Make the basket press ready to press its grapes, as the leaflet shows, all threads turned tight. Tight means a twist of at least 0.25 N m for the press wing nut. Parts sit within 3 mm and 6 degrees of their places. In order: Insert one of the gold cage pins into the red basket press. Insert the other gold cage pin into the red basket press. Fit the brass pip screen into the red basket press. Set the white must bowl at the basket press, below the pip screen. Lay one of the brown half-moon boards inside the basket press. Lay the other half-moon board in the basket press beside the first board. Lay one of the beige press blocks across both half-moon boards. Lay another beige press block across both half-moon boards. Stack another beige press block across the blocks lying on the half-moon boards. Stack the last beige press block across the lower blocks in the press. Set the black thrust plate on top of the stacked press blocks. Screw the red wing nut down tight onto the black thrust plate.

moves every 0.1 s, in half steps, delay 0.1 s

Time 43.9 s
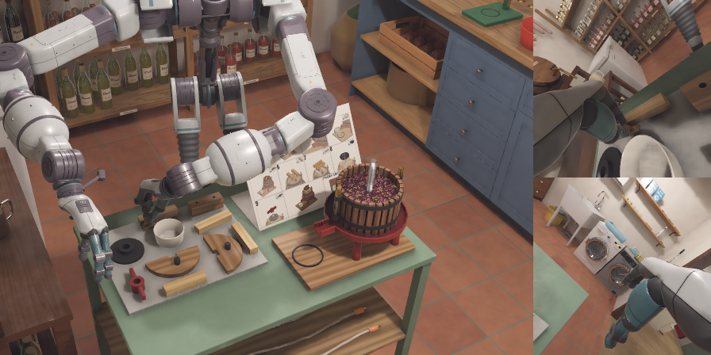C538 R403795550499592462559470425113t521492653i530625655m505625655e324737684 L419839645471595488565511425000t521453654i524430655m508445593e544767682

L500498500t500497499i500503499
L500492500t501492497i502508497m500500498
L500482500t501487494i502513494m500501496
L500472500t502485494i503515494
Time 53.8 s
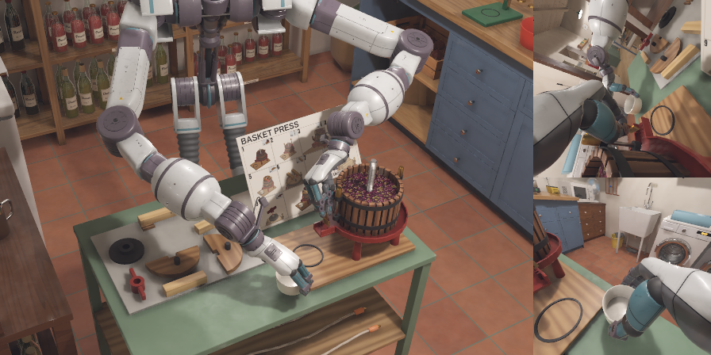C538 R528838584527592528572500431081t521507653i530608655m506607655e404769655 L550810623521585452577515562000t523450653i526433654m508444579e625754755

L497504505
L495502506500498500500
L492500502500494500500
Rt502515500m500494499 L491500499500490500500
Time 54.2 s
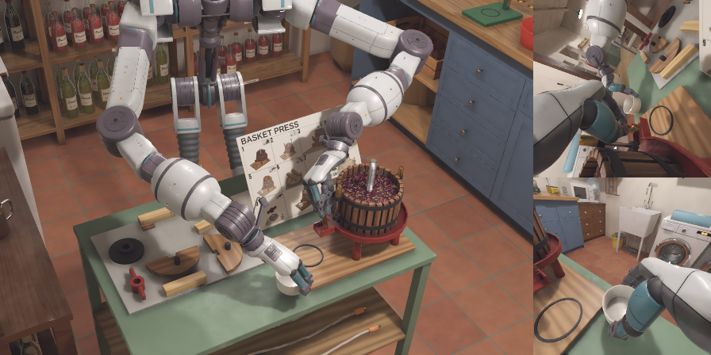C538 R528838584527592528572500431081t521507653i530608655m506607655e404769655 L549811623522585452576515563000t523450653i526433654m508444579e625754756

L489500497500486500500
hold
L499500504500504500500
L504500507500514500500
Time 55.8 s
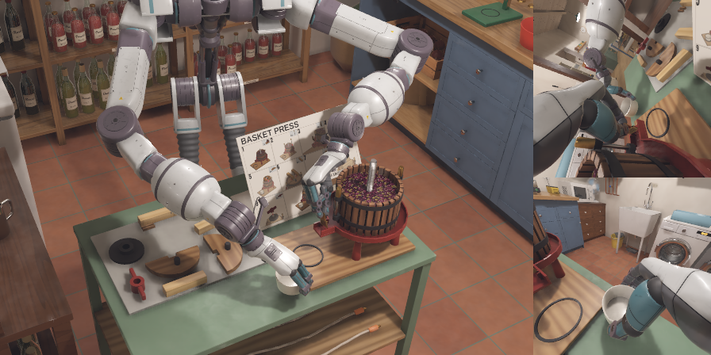C538 R528838584527592528572500431081t522507653i530608655m506607654e404769655 L548812624518587454580515558000t523450653i526433655m508444579e625753755

L500504500e504478492
L501500497503494501500
L499500498503476501500
Rt500515500 L498498501503468501500
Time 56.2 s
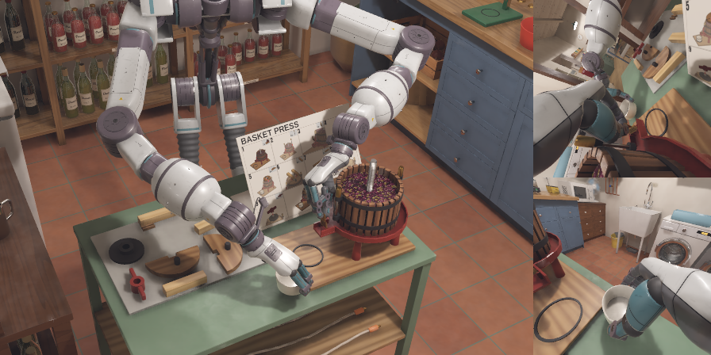C538 R528838584527592528572500431081t522507653i530608655m506607654e404769654 L549812624516588455582514556000t523450653i526433655m508444579e626750754

L498498501503468501500
L500498500503470501500
L500498500501480502500
L500498500500500500500
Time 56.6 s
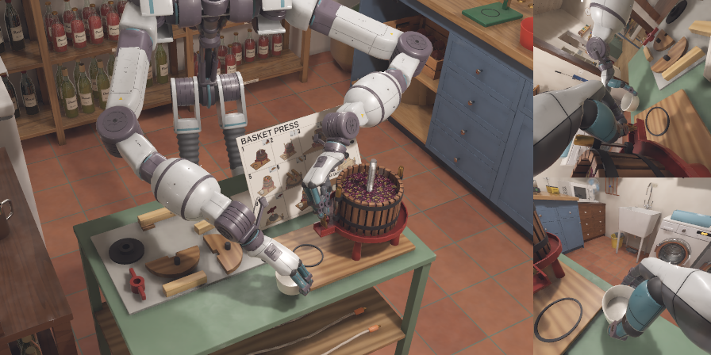C538 R528838584527592528572500431081t522507653i530608655m506607654e404769654 L549812624523589460568514572000t522450653i526433655m508444579e624755753

L500498500502518499500
L502498499503522501500
L500500500501518502500
hold
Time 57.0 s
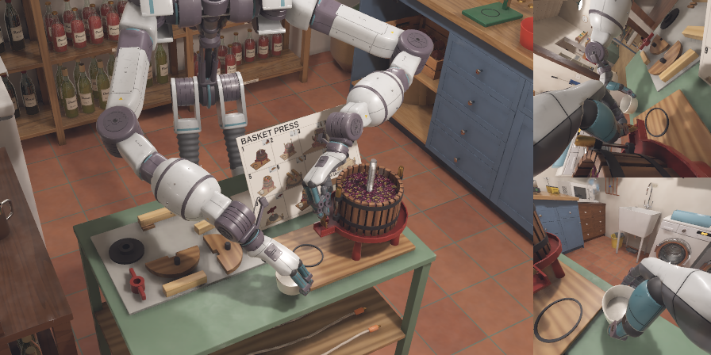C538 R528838584527592528572500431081t522507653i530608655m506607654e404769654 L549812624519589459575514565000t522450653i526433655m508444579e625753753

L500500500
hold
hold
hold
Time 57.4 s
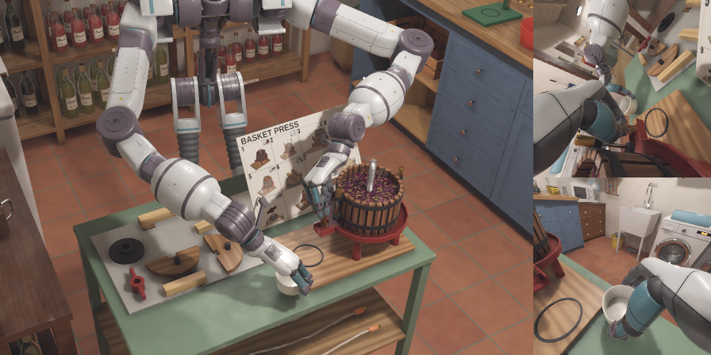C538 R528838584527592528572500431081t522507653i530608655m506607654e404769654 L549812624518589458576514563000t523450653i526433655m508444579e625752753

L500500500
L501502497503500501500
L503504495505500503500
L502506493508500504500
L502508493509500503500
L503508495510500505500
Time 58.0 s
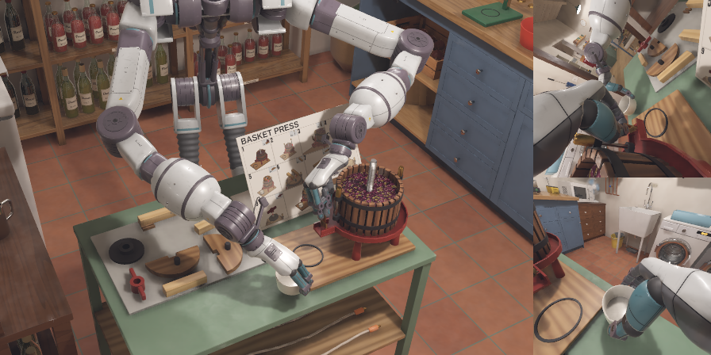C538 R528838584527592528572500431081t522507653i530608655m506607654e404769654 L549813623517591461576513563000t523450653i526433655m508444579e625752752

Rt499515500m501494499 L503508495508500504500
L503508495506500505500
L501506497
hold
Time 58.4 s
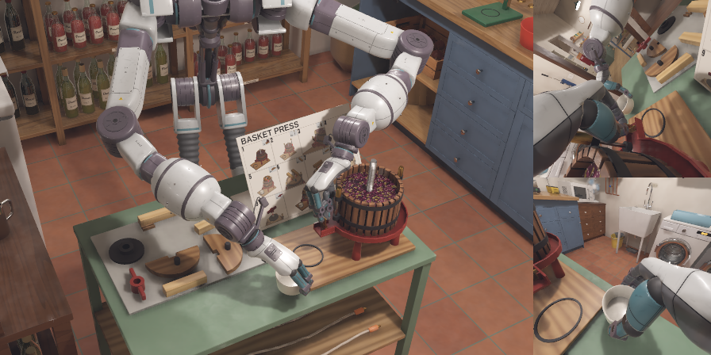C538 R528838584527592528572500431081t521507653i530608655m506607654e404769654 L549815622514593466576512564000t523450653i526433655m508444579e624752750

hold
hold
L500502500t503488497i501512496
L500504500t501495499i500505499
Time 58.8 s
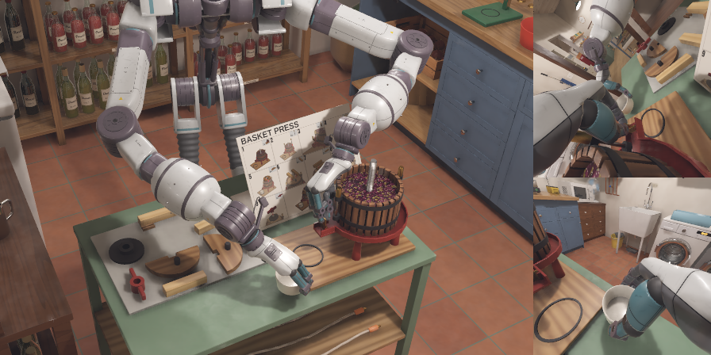C538 R528838584527592528572500431081t521507653i530608655m506607654e404769654 L550815622513593466576512564000t523450653i526433655m508444579e624752750

Lt500501500i501500500
L500502500i501500500
Rt501515500 L500500500i500499499
L500494500t501501499
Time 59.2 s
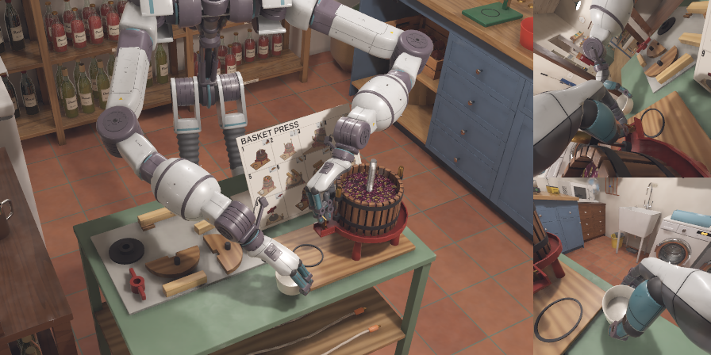C538 R528838584527592528572500431081t521507653i530608655m506607654e404769654 L550815622513593466576512564000t522452653i526431655m508444579e624752750

L495474497502500499500t501502500i500498500e500484494
L485448492503498501500t500506500i499494500m500501503e500476485
L466420479503494503500t500506500i499494500m500501507e495474470
L459406469501488504500t499505500m500500507e489478457
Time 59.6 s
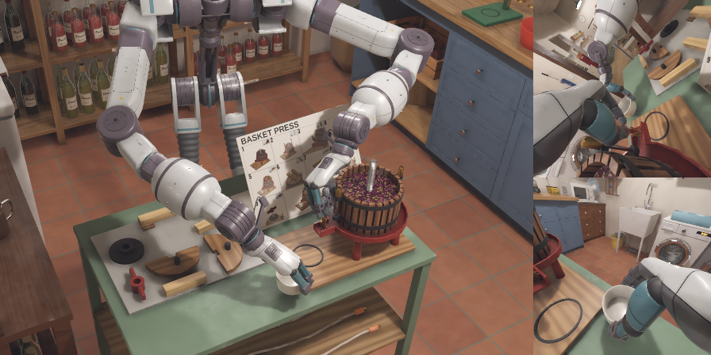C538 R528837584527592528572500431081t521507653i530608655m506607654e404769655 L548808621513594467575512565000t522455653i525427655m509445581e624749749

L486394461499484503500m500499506
Rt502515500i499491500 L530394461495482504500m500499504
L576412470493482504500i499500501
L604430478493480504500m500500503
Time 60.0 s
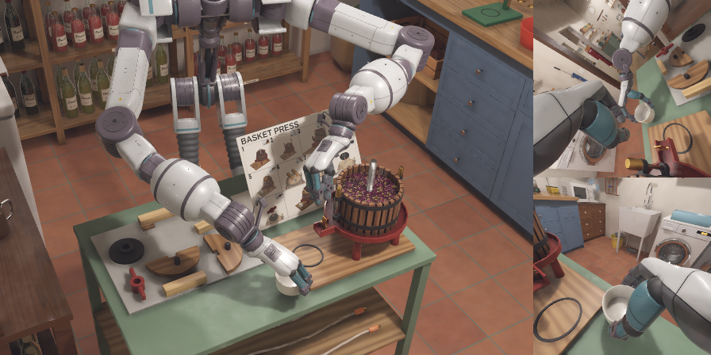C538 R528838584527592528572500431081t522507653i530608655m506607654e404769654 L548788614514594468567515572004t522459653i524424655m509444588e623744743

L623452485500478506500e518474538
L629466489507478510500m500500502e516472533
L632478492521478512500m500501502
R497500505 L632490494533478517500
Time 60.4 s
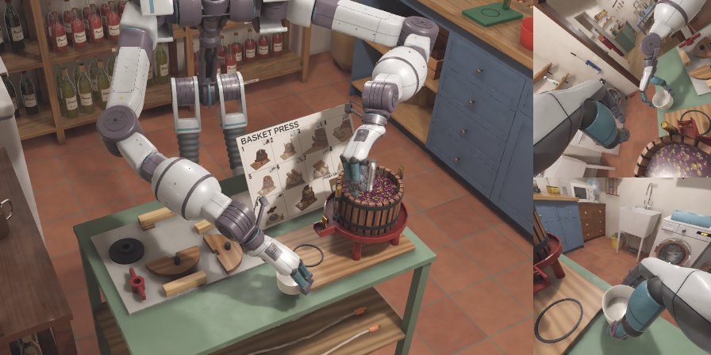C538 R528837584527592528572500431081t522507653i529608655m506607654e404769655 L572779611513595471555517582004t522459653i524424655m509444591e626739750

R500482525 L630492495546478519500
R498470555 L627500498554478519500m500501501
R500472594e436482503 L620508502558478518500e471478427
R506482620e437488505 L615516506558480518500e464478417
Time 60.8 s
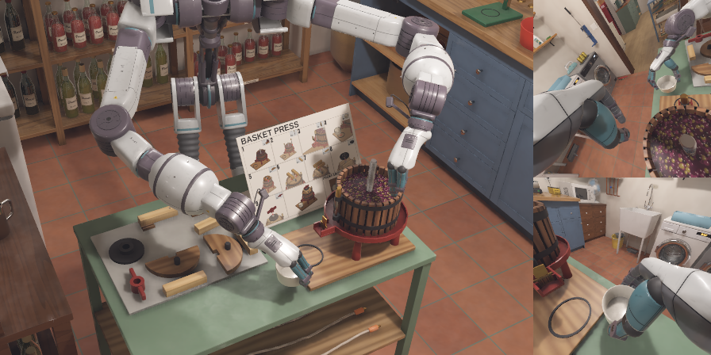C538 R528834591527592528572500431081t522507653i529608655m506607654e399768654 L598779612502600504541496591004t521459653i524424655m509446593e625736745

R524502612e470502505 L610522510555482514500e458480413
R543528589e506520506 L607530515551484509500e450488409
R555532560e530522503 L600536517544486505500e451490417
R554520540 L591542522535490504500e453494429
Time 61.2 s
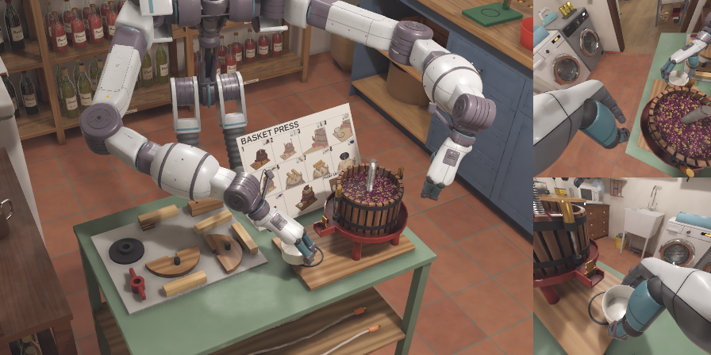C538 R533836612527592528572499431081t522507653i529608655m506607654e392768656 L619783616489592538532467589003t521459653i524424655m509446593e617733729

R539510524 L565546521523494501500
L533542513512496498500
R501498504 L508534506
hold
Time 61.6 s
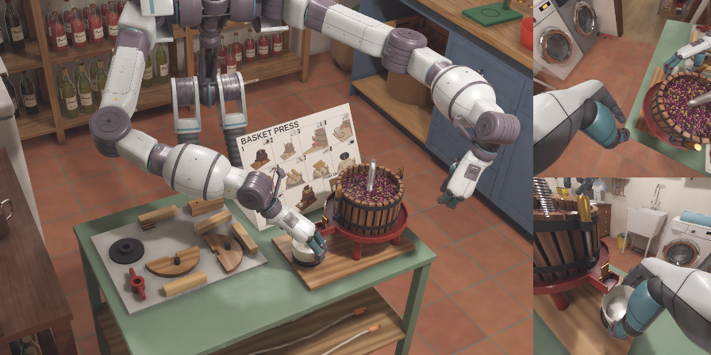C538 R540837616527592528572500431081t522507653i529608655m506607654e398770656 L631791620484585550529456585003t521459653i524424655m509446593e610733718

hold
hold
hold
hold
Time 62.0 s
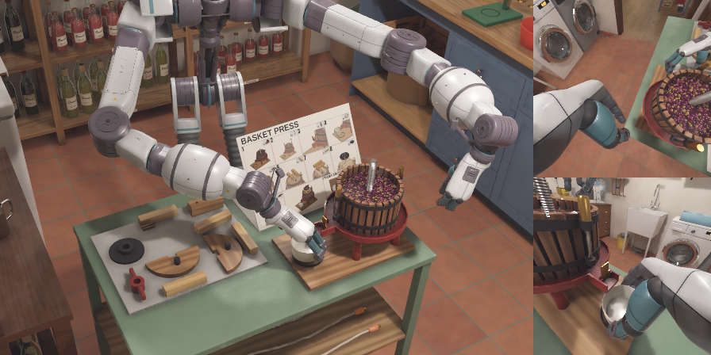C538 R540838616527592528572500431081t522507653i529608655m506607654e397770656 L630792620485585550529455585003t521459653i524424655m509446593e610734718

hold
R504500501
R509502501
R509506501498500501500
R504508501
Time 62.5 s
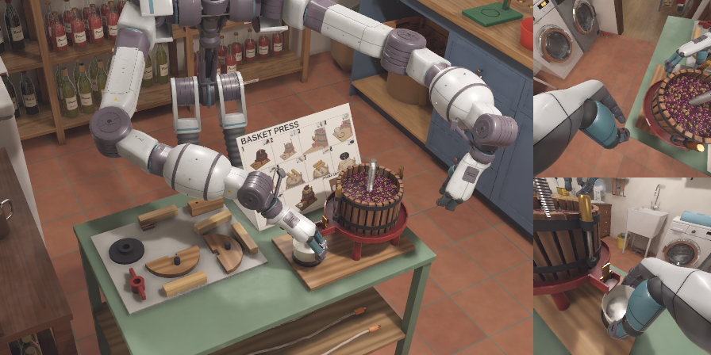C538 R541838616527592528572500431081t522507653i529608655m506607654e398771656 L630792620485585550529455585003t521459653i524424655m509446593e610734718

R503510501
R500512500
R500510500
R500508500
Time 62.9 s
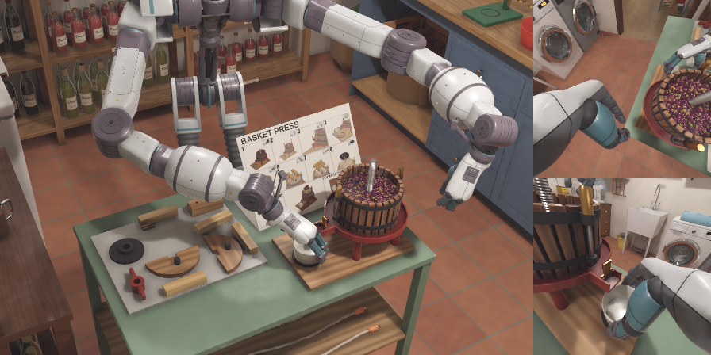C538 R541840616527592528572499431081t522507653i529608655m506607654e399772656 L630792620485585550529455585003t521459653i524424655m509446593e610734718

hold
Rt499515500i500491500m499495500
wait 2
R500504500t500508500i500495500m500497500
R500506500t501500500i500499500m501500500
R500504500t500499500i500501500
